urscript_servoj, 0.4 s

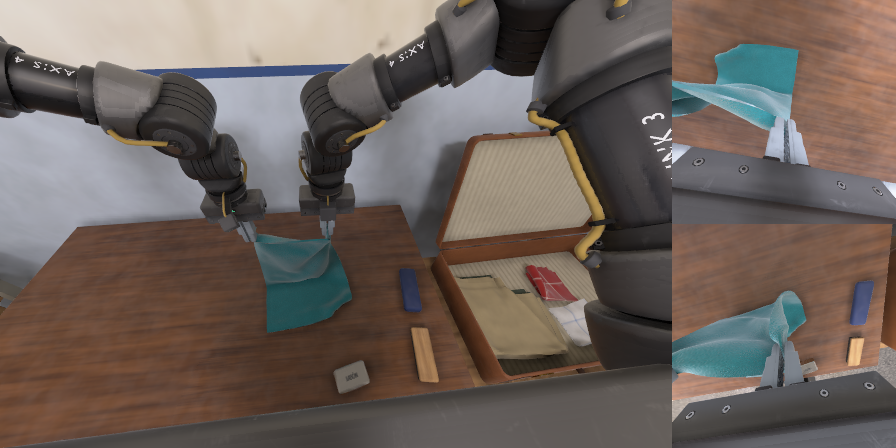R joints 124 -1 -124 104 -49 25 15, 474 -21 427, 0 2 -100, -1 -100 -2, 4. L joints 122 21 -122 116 -59 19 1, 473 161 427, -1 -2 -100, 1 100 -2, 4. Torso joints 807. Base. Head -6 49. Camera 128 -8 840, 66 -7 -75, -10 -100 0
servoj([2.1572, -0.0157, -2.1562, 1.8081, -0.8469, 0.4399, 0.2557]) # right
rq_move(245) # right
servoj([2.1207, 0.3609, -2.1238, 2.0162, -1.0310, 0.3265, 0.0230]) # left
rq_move(247) # left
set_torso([0.807])
set_base([0.000, 0.000, 0.0000])
set_head([-0.0995, 0.8513])

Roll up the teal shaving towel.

servoj([2.0720, -0.0455, -2.2199, 1.6823, -0.8317, 0.4250, 0.1663]) # right
rq_move(252) # right
servoj([2.0347, 0.3282, -2.1670, 1.8846, -1.0104, 0.2906, -0.0718]) # left
rq_move(253) # left
set_base([0.000, 0.000, -0.0004])
